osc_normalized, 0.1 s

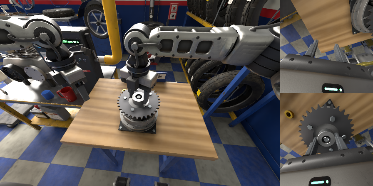R 384 43 136, 0 0 -100, -40 -92 0, 52. L 365 261 152, 0 0 -100, -55 -83 0, 52. Base. Head 6 45. Camera 121 9 428, 70 8 -71, 11 -99 0

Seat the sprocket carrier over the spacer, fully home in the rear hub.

[-0.001, 0.000, -0.014, 0.000, 0.000, 0.000, 0.33, 0.000, 0.000, 0.000, 0.000, 0.000, 0.000, 0.06, 0.000, 0.000, 0.000, 0.000, 0.000]
